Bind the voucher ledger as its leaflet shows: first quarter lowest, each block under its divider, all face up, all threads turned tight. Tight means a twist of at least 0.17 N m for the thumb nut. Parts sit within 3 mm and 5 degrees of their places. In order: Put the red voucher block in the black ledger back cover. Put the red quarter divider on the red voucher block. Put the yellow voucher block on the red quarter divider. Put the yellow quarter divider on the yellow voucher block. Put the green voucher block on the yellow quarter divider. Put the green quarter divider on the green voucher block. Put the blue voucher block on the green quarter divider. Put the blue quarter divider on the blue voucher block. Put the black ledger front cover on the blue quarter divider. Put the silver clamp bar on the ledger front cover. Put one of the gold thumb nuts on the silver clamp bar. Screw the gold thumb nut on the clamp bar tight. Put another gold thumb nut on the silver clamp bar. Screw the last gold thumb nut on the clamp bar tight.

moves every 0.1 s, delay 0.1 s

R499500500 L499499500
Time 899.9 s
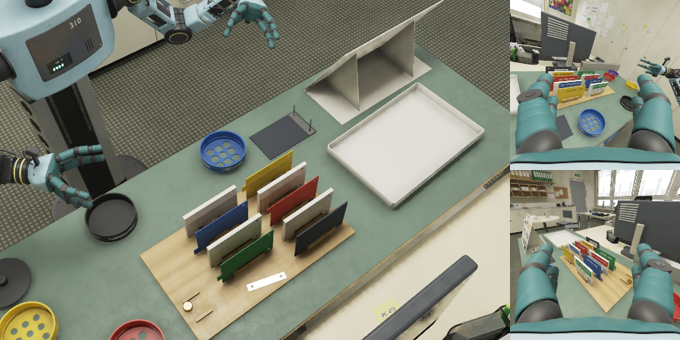C554 R408743422600507495495499400112t519434631i519566631m481566631r481434631e301780463 L499738536497507400405469500112t519566631i519434631m481434631r481566631e438778594

R499502500 L499502501
R499508501e500509500 L499508501e500509500
R499518501e500518501 L498518501e499518500
R498527501e499525502 L498526500e499526500
R499531500e499527503 L499531500e498528499
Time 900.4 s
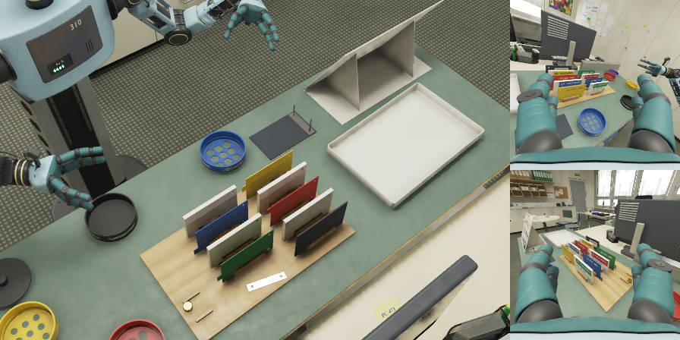C554 R408747422600507495495499400112t519434631i519566631m481566631r481434631e301785463 L499742536497507400405468500112t519566631i519434631m481434631r481566631e438783594

R499530500e499527503 L499530500e498528499
R499527500e500526501 L499527501e499527500
R498525500e500526500 L499524501e500526500
R498523500e500526499 L499523501e501525501
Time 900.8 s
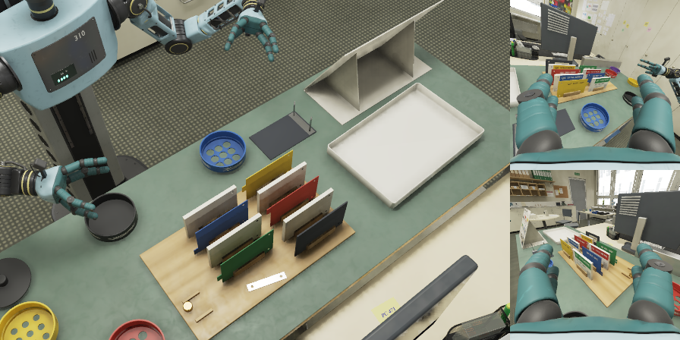C554 R408757422600507495495499400112t519434631i519566631m481566631r481434631e301794464 L499753536497507400405469500112t519566631i519434631m481434631r481566631e437792594

R499518501e501525495 L499518500e504524501
R499510501
hold
hold
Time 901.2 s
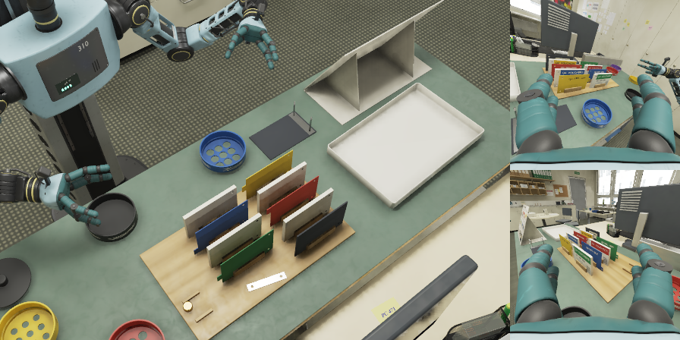C554 R408763422600507495495499400112t519434631i519566631m481566631r481434631e301800463 L499758536497507400405469500112t519566631i519434631m481434631r481566631e438798594

L498500501
hold
hold
hold
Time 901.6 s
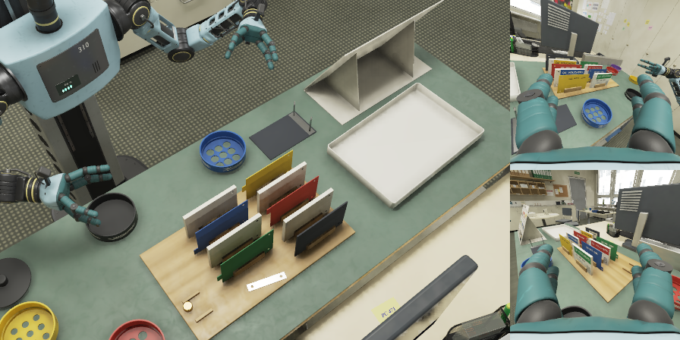C554 R408763422600507495495499400112t519434631i519566631m481566631r481434631e301800463 L499758536497507400405468500112t519566631i519434631m481434631r481566631e438798594

B501504505
B504515517
B508530533
B512544548
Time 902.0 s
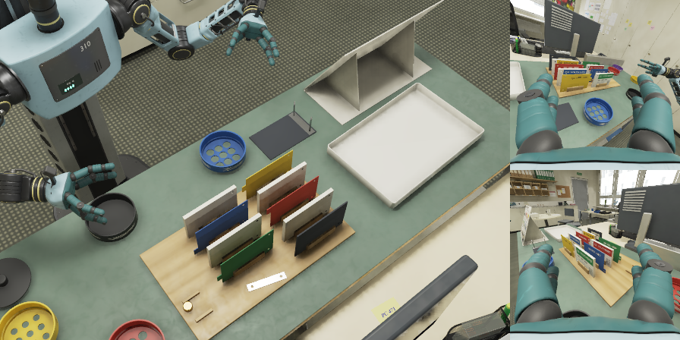C554 R421763429600507502502499400112t519434631i519566631m481566631r481434631e310800464 L504758549504507400405469494112t519566631i519434631m481434631r481566631e440798601

B514553558
B515558564
B514558563
B513553558
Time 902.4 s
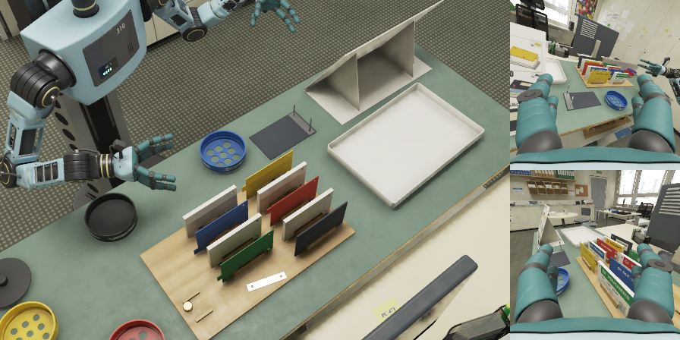C554 R461763458598507519520499402112t519434631i519566631m481566631r481434631e343800470 L521759590521507403408468478112t519566631i519434631m481434631r481566631e447798628

B511543548
R497500498 B508530534
B504515516
hold
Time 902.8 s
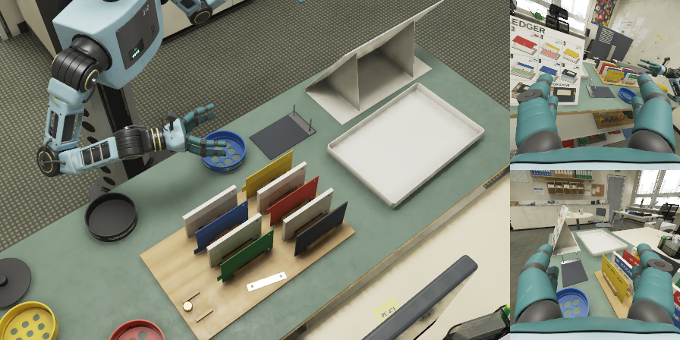C554 R476762473596507527528499404112t519434631i519566631m481566631r481434631e361800477 L526759610529507405410468470112t519566631i519434631m481434631r481566631e449798645

hold
hold
hold
hold
